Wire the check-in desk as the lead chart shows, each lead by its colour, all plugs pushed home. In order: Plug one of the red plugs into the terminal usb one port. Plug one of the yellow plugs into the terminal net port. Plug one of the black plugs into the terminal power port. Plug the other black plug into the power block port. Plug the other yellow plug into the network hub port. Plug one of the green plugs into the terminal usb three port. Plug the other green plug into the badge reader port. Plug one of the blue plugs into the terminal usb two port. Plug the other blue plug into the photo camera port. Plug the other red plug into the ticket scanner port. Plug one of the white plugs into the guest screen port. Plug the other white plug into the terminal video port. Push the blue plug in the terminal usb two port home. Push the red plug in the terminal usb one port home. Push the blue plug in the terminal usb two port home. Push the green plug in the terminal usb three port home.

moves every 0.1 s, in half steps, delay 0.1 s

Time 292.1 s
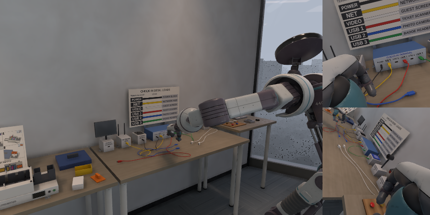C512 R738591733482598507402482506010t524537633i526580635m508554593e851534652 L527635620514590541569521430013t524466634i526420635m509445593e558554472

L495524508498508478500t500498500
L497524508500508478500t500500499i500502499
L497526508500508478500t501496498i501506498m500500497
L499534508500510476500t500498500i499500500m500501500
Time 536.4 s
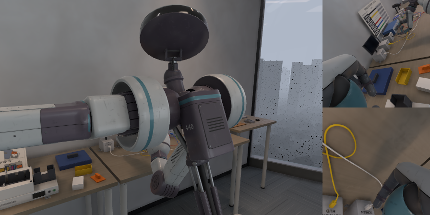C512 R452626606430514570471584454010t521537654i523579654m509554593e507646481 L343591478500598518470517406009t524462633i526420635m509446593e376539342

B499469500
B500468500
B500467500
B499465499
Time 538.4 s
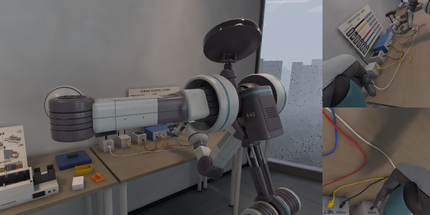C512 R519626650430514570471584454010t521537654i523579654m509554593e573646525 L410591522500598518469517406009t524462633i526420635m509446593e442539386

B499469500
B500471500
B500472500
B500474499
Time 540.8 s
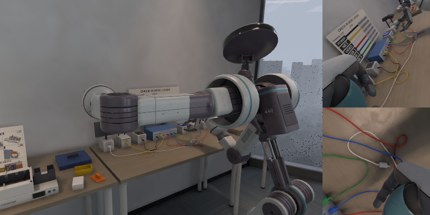C512 R553627672415537537527592471009t521537654i523579654m509554593e633648578 L436591540500598518469517406009t524462633i526420635m509446593e468539404

R520496516531444469500
R520498516533446473500
R519498514535446475500
R517500512536444480500
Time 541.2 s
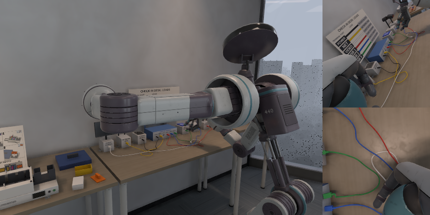C512 R558627674416552513553584510009t521537654i523579654m509554593e649641593 L436591540500598518469517406009t524462633i526420635m509446593e468539404

R517500512538444484500
R517502512539444490500e586478521
R517502510539444494500e589478513
R519504510538442498500
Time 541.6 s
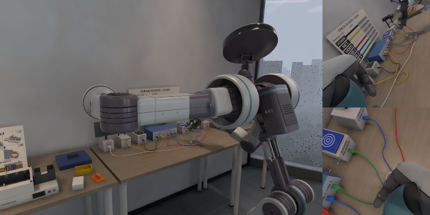C512 R562628676423563493548565559009t521537654i523579654m509554593e670634602 L436591540500598518469517406009t524462633i526420635m509446593e468539404

R519504512538442504500
R519504512537440508500
R519504512535440512500
R519506512531440515500
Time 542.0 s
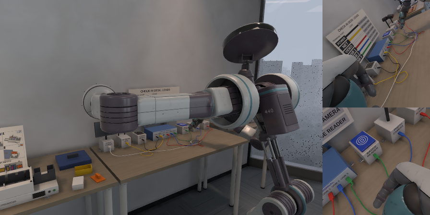C512 R565629677429567479519546587009t521537654i523579654m509554593e683631602 L436591540500598518469517406009t524462633i526420635m509446593e468539404

R519510512526438519500
R519510512522438520500
R519512514520438522500
R517514514516436524500
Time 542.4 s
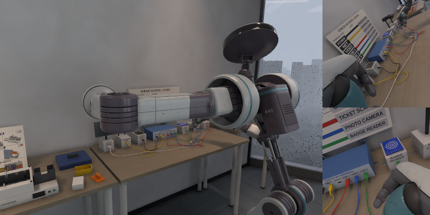C512 R570631679436566461472527592009t521537654i523579654m509554593e694627603 L436591540500598518469517406009t524462633i526420635m509446593e468539404

R515518514510434523500
R511520511506434523500
R507524507502434520500
R502528502498432516500
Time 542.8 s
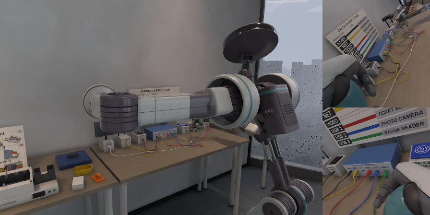C512 R574635680451562439428512569009t521537653i523579654m509554593e689623609 L436591540500598518469517406009t524462633i526420635m509446593e468539404

R498530500497436512500
R494528495497446508500
R495528493498462504500
R497526492498480500500
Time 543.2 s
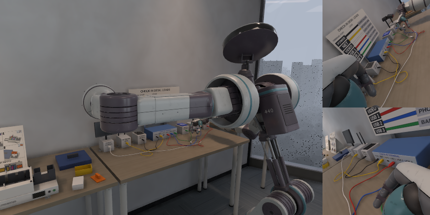C512 R576642680478558422405504530009t521537653i523579654m509554593e670617620 L436591540500598518469517406009t524462633i526420635m509446593e468539404

R497520492
R498510496
hold
hold
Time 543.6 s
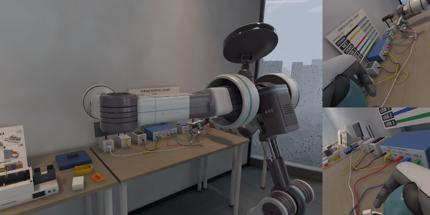C512 R576646678485557419402504522009t521537653i523579654m509554593e665615622 L436591540500598518469517406009t524462633i526420635m509446593e468539404

R491504491500502500500
R482510480500506500500
R469520467500510500500
R462526458500514500500
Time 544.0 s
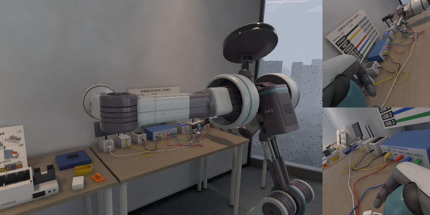C512 R573647676483557420403504524009t521537653i523579654m509554593e666619618 L436591540500598518469517406009t524462633i526420635m509446593e468539404

R466534460500512500500
R477536472500508502500
R487530485
R497522492
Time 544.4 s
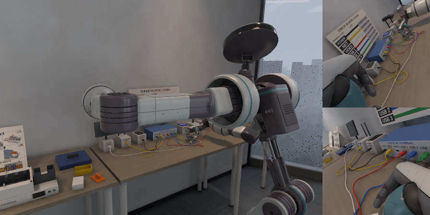C512 R566653669477558422405504531009t521537653i523579654m509554593e668625613 L436591540500598518469517406009t524462633i526420635m509446593e468539404

R500510498
hold
R500500500
hold
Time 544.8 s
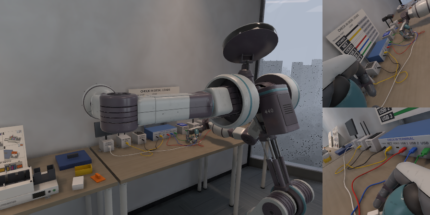C512 R566656668476557422405504531009t521537653i523579654m509554593e668626612 L436591540500598518469517406009t524462633i526420635m509446593e468539404

hold
R500502500
R500504502
R500506502
R498506500
R500508500
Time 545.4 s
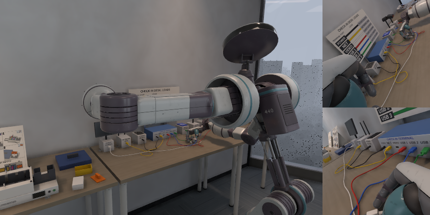C512 R566657668476557422405504531009t521537653i523579654m509554593e667626612 L436591540500598518469517406009t524462633i526420635m509446593e468539404

R500508500
R500506500
R500508500
R500500500
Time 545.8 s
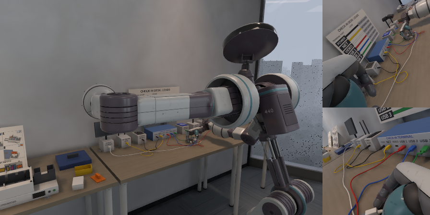C512 R566658668476557421405504531009t522537654i523579654m509554593e667626612 L436591540500598518469517406009t524462633i526420635m509446593e468539404

hold
hold
R500500500
hold
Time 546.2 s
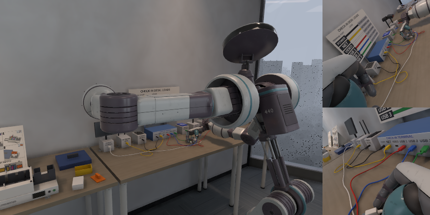C512 R566658668476557422405504531009t522537653i524579654m509554593e667626612 L436591540500598518469517406009t524462633i526420635m509446593e468539404

Rt499499499
Rt499504500i500498501
R500502500t499505500i500497501
Rt499504500i500495500
R500504500t499505500i501493500
Rt499505500i501493500
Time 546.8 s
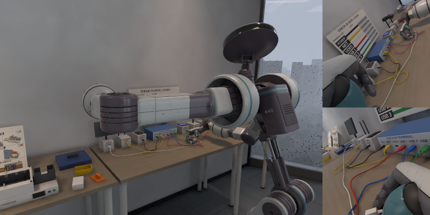C512 R566658668476557422405504531005t522541654i524576655m509554593e667626612 L436591540500598518469517406009t524462633i526420635m509446593e468539404

Rt499505500i501494500
hold
Rt499510497i501490497m500500499
Rt500518494i503482494m500499496
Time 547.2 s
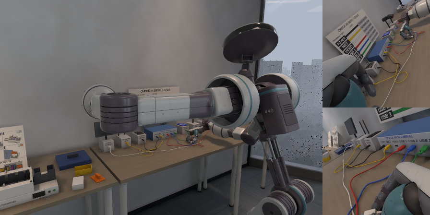C512 R566658668477557421405504531000t523542654i524571656m508554593e667626612 L436591540500598518469517406009t524462633i526420635m509446593e468539404

Rt500525491i504476491
Rm500500496
Ri504477491m500500496
Rm500500496
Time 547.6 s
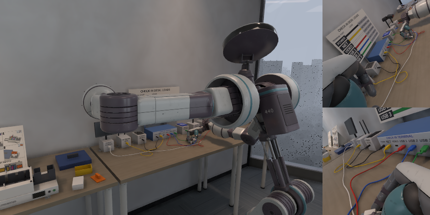C512 R566659668477557421405504531000t523544654i524569656m509554589e667626612 L436591540500598518469517406009t524462633i526420635m509446593e468539404

R498500498t501527490i505474489m500500496
R498494498t501528489i505473488m500500496
R496480498m500500496
R492464497t501522493i504479492m500500496
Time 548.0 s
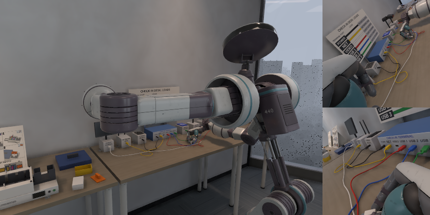C512 R566658668477557421405504531000t523544654i525569655m509554583e667626612 L436591540500598518469517406009t524462633i526420635m509446593e468539404

R490460495500506500500t500514495i502486495m500500497
R491464493500516498500i501487495m500501498
R493468493498526498500t501515495i501485495m500502498
R491468493498534498500
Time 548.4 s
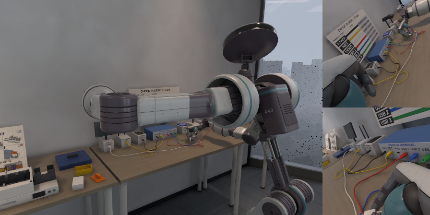C512 R564651667473558423407505536000t522544654i525569656m509554580e670627611 L436591540500598518469517406009t524462633i526420635m509446593e468539404

R485472492498538496500t502518495i503483494
R481474492497542494500t502521493i503480492
R479478492495544493500t502523492i504478491
R479482492495544493500t503526491i505476490
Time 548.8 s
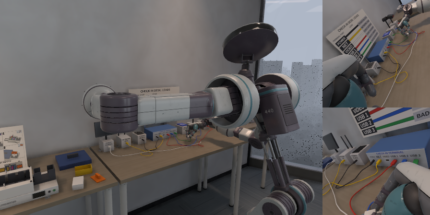C512 R559643666453558434423509563000t522544654i524569655m509556578e682632602 L436591540500598518469517406009t524462633i526420635m509446593e468539404

R477486492493544491500t503528489i505473488
R477490492491544489500
R477494492489544489500
R477494494489542489500
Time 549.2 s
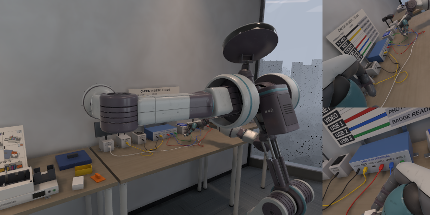C512 R554641665439559447445517582000t522544654i525569655m509556578e685634598 L436591540500598518469517406009t524462633i526420635m509446593e468539404

R477496494487542489500
R477496494485542490500
R476498496483540490500
R476500496481540490500
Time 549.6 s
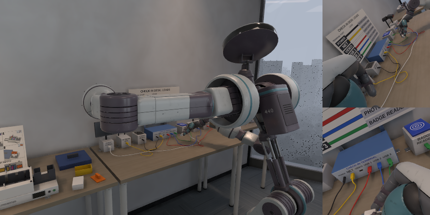C512 R549639664429559462475529592000t522544654i525569656m509556578e682638593 L436591540500598518469517406009t524462633i526420635m509446593e468539404

R478502498479540490500
R478502498477538492500t504528489
R476502500475538493500
R476504500475538493500
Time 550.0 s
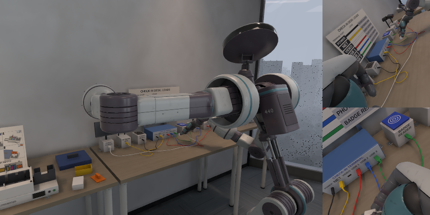C512 R544639664422558475504544590000t522544654i525569656m509556578e671643590 L436591540500598518469517406009t524462633i526420635m509446593e468539404

R478504502475538493500
R480504502474536497500
R480506502472536499500
R480508504472536501500
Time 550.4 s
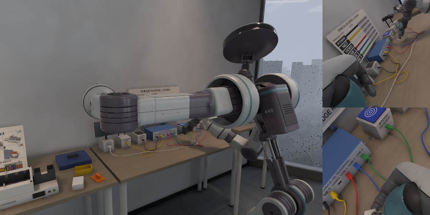C512 R540639665418555487528560575000t523544654i525569656m509556578e658645587 L436591540500598518469517406009t524462633i526420635m509446593e468539404

R478506504472534503500e448498499
R480508504472534503500e469490513
R483506508471534505500e478488518
R483510508471534509500e482490514
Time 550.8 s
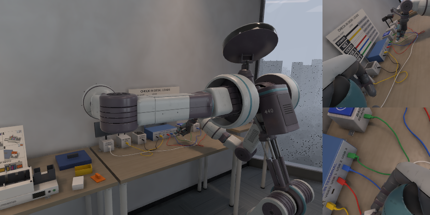C512 R535641667414551499544576547000t523544654i525569656m509556578e646645587 L436591540500598518469517406009t524462633i526420635m509446593e468539404

R481508506471534511500e485492513
R481508506473532513500t505528489e487492509
R483510508472532515500t502528489e491496505
R485510511474532516500t501525491i503475490e493496505
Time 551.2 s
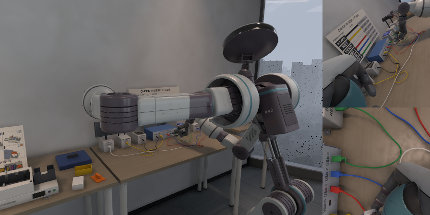C512 R531642669411544510545587521000t523544654i525569656m509556578e644644588 L436591540500598518469517406009t524462633i526420635m509446593e468539404

R483510510474532518500t501522493i503479492e483504492
R483510512476532520500t501520493i500480492
R481514512478530522500t504515495i495485494
R481512512480528520500t507518495i500481493
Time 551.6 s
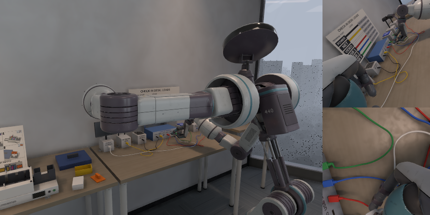C512 R528644672410535524535594493000t516546653i528568656m509556578e640644586 L436591540500598518469517406009t524462633i526420635m509446593e468539404

R480514514482522516500t507521493i502479491
R480516516489516513500t507524492i503476490
R482514518495510508500t508523492i504477491
R486512515498504504500t508524492i503476490
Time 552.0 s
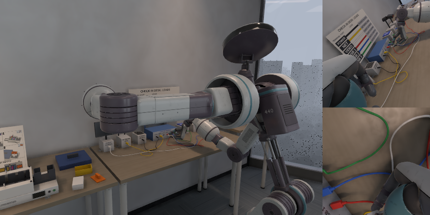C512 R523647676410527535519595476000t516546653i530567656m509556578e631646580 L436591540500598518469517406009t524462633i526420635m509446593e468539404

R491506511t508521493i498479491
Rt508515496i501484494
Rt508513497i500486495
hold
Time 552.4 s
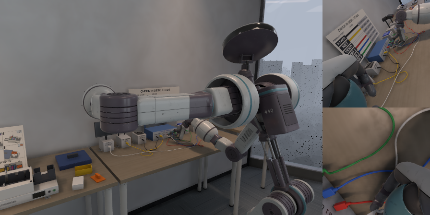C512 R521648678410526536518595475000t515546653i526568656m509556578e630645581 L436591540500598518469517406009t524462633i526420635m509446593e468539404

hold
hold
hold
hold
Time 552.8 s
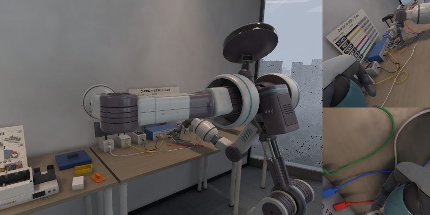C512 R521648678411526536518595475000t516545653i525568656m509556578e630645581 L436591540500598518469517406009t524462633i526420635m509446593e468539404

hold
hold
hold
hold
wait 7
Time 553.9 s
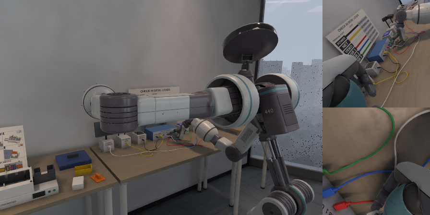C512 R521648678411526536518595475000t516545653i525568656m509556578e630645581 L436591540500598518469517406009t524462633i526420635m509446593e468539404

hold
hold
hold
hold
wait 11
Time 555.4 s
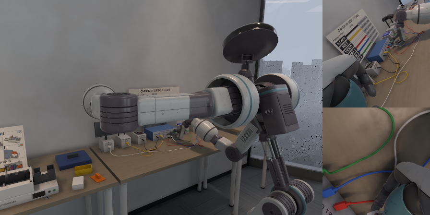C512 R521648678411526536518595475000t516545654i525568656m509556578e630645581 L436591540500598518469517406009t524462633i526420635m509446593e468539404

hold
hold
hold
hold
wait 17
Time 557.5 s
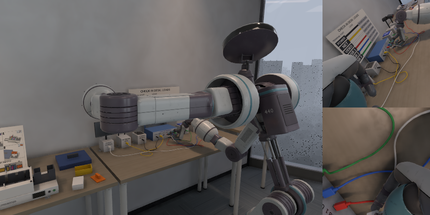C512 R521648678411526536518595475000t516545654i525569656m509556578e630645581 L436591540500598518469517406009t524462633i526420635m509446593e468539404

hold
hold
hold
hold
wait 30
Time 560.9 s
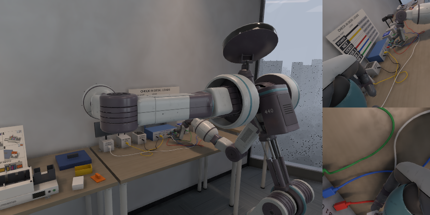C512 R521648678411526536518595475000t516545654i525569656m509556578e630645581 L436591540500598518469517406009t524462633i526420635m509446593e468539404

hold
hold
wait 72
R500500502
R497500506493504505500
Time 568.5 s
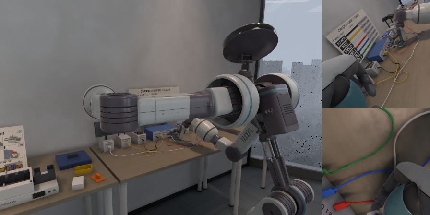C512 R521648678411526536518595475000t516544654i525569656m509556578e630645581 L436591540500598518469517406009t524462633i526420635m509446593e468539404

R497502512487506511500
R494502518485506513500
R493502525482506514500e487490511
R493502527482506514500t506517495i502484494
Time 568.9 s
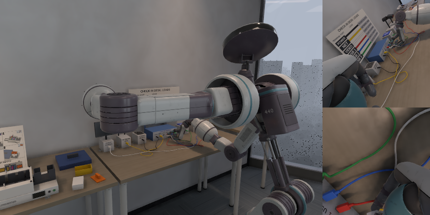C512 R520648681410523537510593466000t516544654i525569656m509556578e627644582 L436591540500598518469517406009t524462633i526420635m509446593e468539404

R495504528485506513500t507519494i503481493
R496502522491504507500t507522493i504479492
R498502516t507524492i504477491
R499500508t507526490i503474489
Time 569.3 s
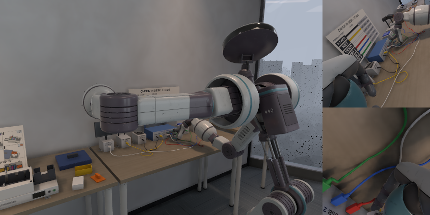C512 R519649686410520538501590457000t517545653i527568656m509556578e624642584 L436591540500598518469517406009t524462633i526420635m509446593e468539404

Rt508528489i503472487
Rt508525491i504474489
Rt508518495i502481493
Rt507514496i502486495
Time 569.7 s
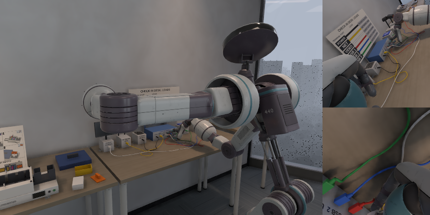C512 R519649687410520539501590457000t515546653i525568656m509556578e624642584 L436591540500598518469517406009t524462633i526420635m509446593e468539404

hold
R498502502
R496504504
R493506505
